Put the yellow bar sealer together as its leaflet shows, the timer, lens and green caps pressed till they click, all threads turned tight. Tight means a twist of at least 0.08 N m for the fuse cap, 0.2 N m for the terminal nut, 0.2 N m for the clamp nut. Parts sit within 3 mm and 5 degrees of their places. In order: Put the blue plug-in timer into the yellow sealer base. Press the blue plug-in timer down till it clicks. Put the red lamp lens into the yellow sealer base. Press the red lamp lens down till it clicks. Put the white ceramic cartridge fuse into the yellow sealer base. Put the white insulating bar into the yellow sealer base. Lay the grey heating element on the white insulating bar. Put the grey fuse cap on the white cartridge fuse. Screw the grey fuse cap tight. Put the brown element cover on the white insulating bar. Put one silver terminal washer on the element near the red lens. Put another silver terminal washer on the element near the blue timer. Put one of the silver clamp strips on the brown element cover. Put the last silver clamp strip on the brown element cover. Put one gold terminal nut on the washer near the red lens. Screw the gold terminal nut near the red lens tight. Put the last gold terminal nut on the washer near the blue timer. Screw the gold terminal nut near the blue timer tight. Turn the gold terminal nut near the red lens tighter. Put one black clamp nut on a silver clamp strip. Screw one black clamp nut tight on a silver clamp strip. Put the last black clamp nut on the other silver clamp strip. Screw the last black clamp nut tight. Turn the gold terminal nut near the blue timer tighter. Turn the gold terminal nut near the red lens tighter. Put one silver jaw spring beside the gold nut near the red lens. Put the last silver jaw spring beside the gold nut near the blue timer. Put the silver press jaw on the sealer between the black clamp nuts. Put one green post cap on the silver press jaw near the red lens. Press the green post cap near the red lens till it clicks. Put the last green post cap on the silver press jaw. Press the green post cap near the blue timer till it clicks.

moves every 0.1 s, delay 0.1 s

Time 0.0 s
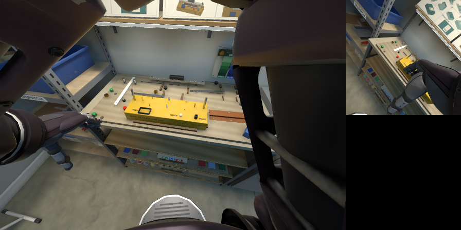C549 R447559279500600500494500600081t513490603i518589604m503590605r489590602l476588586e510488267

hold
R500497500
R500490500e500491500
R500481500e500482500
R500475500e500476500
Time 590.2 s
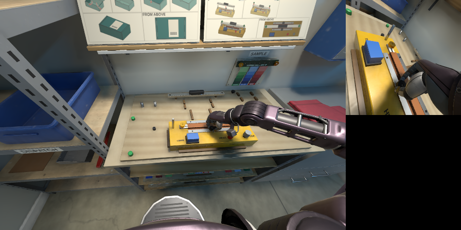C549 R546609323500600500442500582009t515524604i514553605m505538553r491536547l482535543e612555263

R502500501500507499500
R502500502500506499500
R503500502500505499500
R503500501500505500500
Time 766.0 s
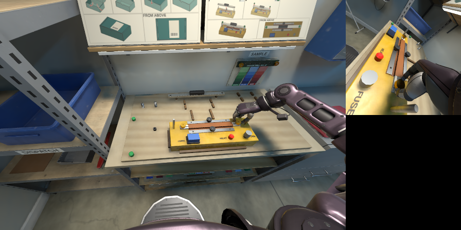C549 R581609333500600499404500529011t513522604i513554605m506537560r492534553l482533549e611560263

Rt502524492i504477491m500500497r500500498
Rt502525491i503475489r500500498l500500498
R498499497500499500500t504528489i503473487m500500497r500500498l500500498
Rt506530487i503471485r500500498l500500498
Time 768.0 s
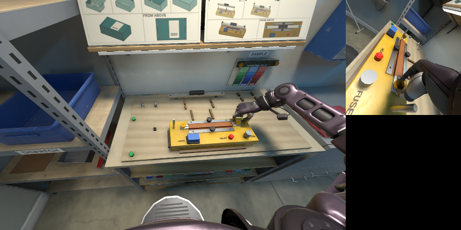C549 R581609333500600500404500528015t510520604i513556605m506538553r491535547l482535543e611560264

Rt502497500i500504500m500498506
Rt501500500m500500505
Rm500500504r500500502l501499503
Rr500500502
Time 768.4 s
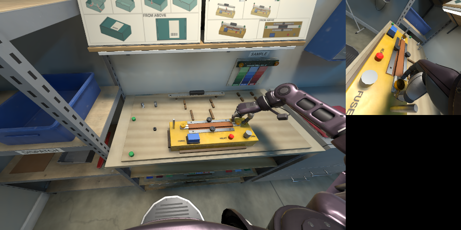C549 R581609333500600499404500528020t512517604i513562605m506536560r491534552l482534547e611560264

hold
Rr500500502l500500502
hold
R498499499
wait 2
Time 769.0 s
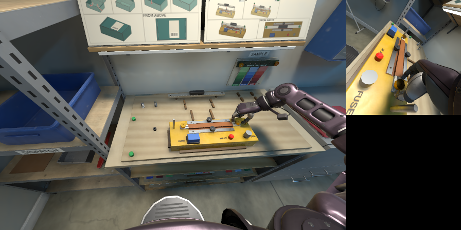C549 R581609333500600499404500528019t512517604i513562605m506536562r492534555l482533550e611560264

R499500499
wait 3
R499499499501501500500t500504500i500496500
R500499499
hold
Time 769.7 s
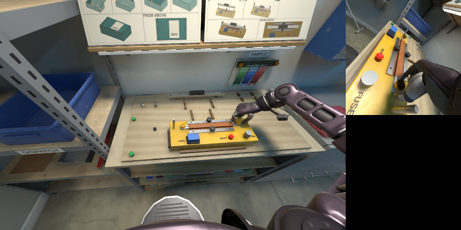C549 R581609332500600500404500529016t512520604i513559605m506536562r492534555l482533550e611560263

Rt500503500i500496500
Rt500503500
Rt500499500i500496500
Rt501505499i501495499
Rt502517495i503484495m500500498r500500498l501500498
Rt503528490i504475490m500500497
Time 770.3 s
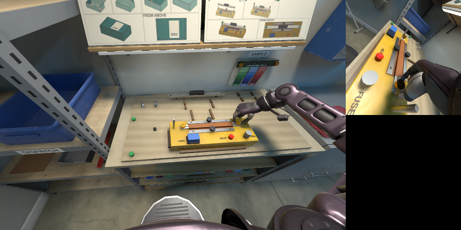C549 R581609332500600500404500529012t513522604i513555605m506536561r492534555l482533550e611560263

Ri504476490r500500497
Rt502528489i503473488m500500497l501500498
Rt502530487i504471486m500500497r500500498
Rr500500498l500500498
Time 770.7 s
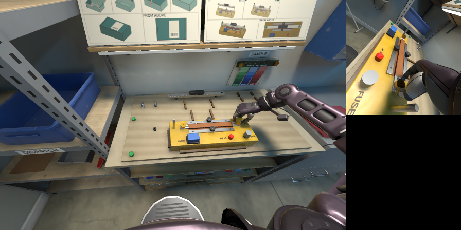C549 R581609332500600500404500529010t514523604i513555605m506536557r492534552l483533547e611560263

Rm500500497r500500498l500500498
Rr500500498
hold
Rm500501498r500501498l500501498
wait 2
R498499499500502500500
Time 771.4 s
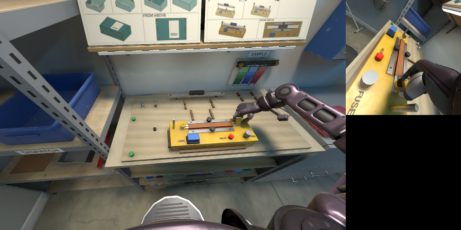C549 R581609332500600500404500529010t514524604i513554605m506537553r492534549l482534544e611560263

R498499499500507500500r500501499l500501499
R498499499500512500500
R499499500500514500500
R499499500500514500500t501523491i504479491m500500499r500501499l500501499
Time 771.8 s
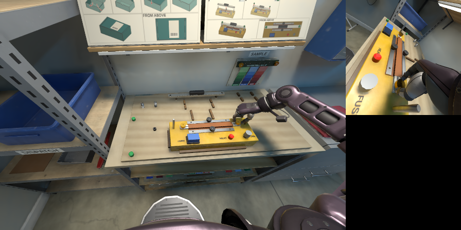C549 R581609332500600500409500542010t512523604i513554605m506538553r492535548l482535543e612559260

R499499500500514500500t501514496i502487496m500501499
R498500500500514500500t501513496i500488496
R498500499500514500500t502517495i497485494
R499499499500514500500t504521493i500482493
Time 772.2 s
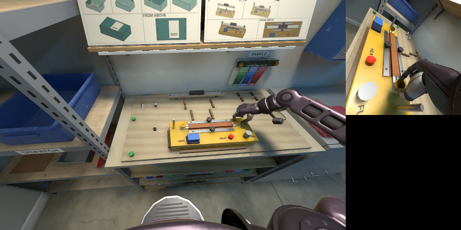C549 R581609333500600500419500558011t509523604i514554605m506538552r492536547l482535542e613558257

R499499500500514500500t506514496i501489496
R499499500500514500500
R499499500500514500500t508517495i503486495
R499499500500514500500t508521493i502483494
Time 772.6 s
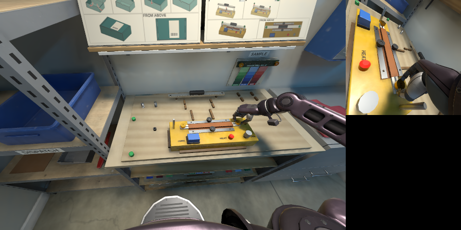C549 R581609333500600500431500573010t509523604i514554604m506538552r492536547l482535542e614557254

R499499500501514500500t509524491i502480492
R499499500501514500500t509526490i502477491
R499499499500514500500t511529488i504475489
R499499499500514500500t512531486i504474487
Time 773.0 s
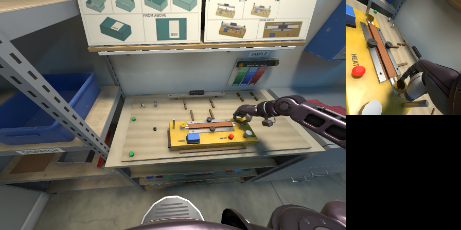C549 R581609333500600501446499584009t507524603i516553605m506538552r492536547l482535542e615556251

R499500499500515500500
R500499500500515499500t514531486
R501499500500515499500
R501499500500512500500t517530486i504475488
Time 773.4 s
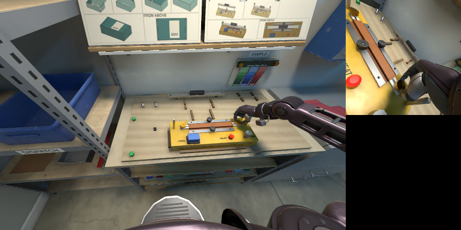C549 R582609333500600501464500593007t508525603i513552604m506538552r492536547l482535542e615555250

hold
hold
hold
R498499499500500500500
Rt513527487
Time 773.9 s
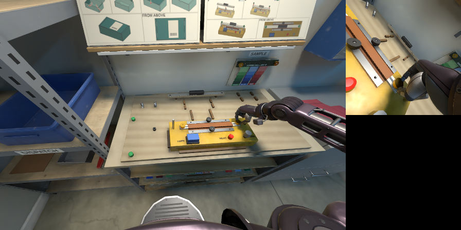C549 R582609333500600501469499595007t509526603i513552604m506538552r492536547l482535542e615555250

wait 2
Rt511525489i504478490
Rt505512497i501490497
Rt500499500i500501500
Rt500498500i500503500
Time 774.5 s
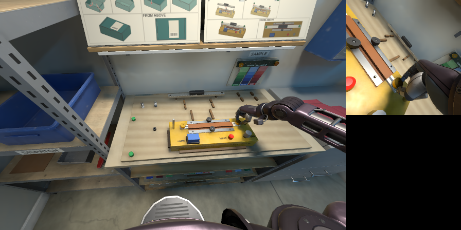C549 R582609333501600501469499595008t510525603i513552604m506538552r492536547l482536542e615555250

Rt500496500i500504500
R497499499t502493500i500507500m500499503r500499502l500500502
Rt503493501i500507501m500498506r500498505l500499503
Rt503495501i500504501m500500506r500500504l501498505
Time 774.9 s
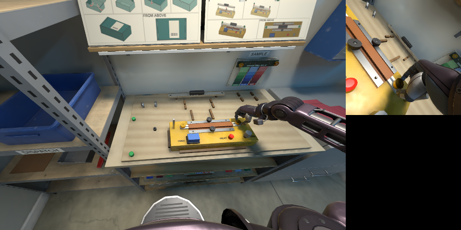C549 R582609333500600501469499595016t510520603i513559605m506538553r492535548l482535543e615555250

Rt502498501m499500505r500499503l500499503
Rt501500500m499500505r500500502l500499504
Rl500499503
Rt500501500m500500502r500500502
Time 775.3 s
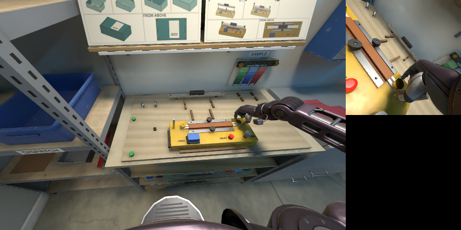C549 R582609333500600501469499595020t512517604i513561605m505537561r492534552l482534548e615555250

Rm500500501
R498500499500494500500r500500502
R496500499500487500500l500500501
R496500499499482500500
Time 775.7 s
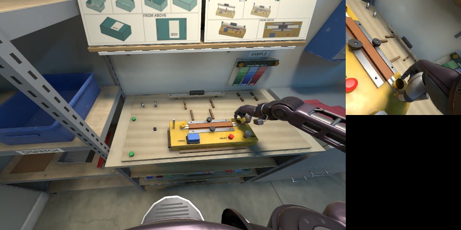C549 R582609333500600501464499593019t513517604i513561605m505537562r492534554l482533549e615555250

R497500499499480500500r500499501
R498500500500480500500
R499499500500480500500
R499499499500479500500
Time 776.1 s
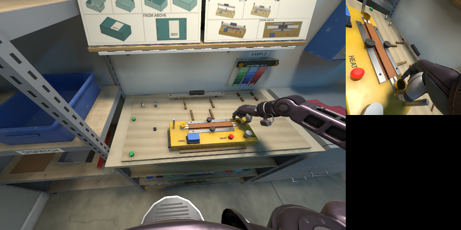C549 R581609333500600500441500581019t513517604i513561605m505537562r492533555l482533550e615556253

R498499499501479500500
R498500499501479500500
R499500500500480499500
R499500500500480499500
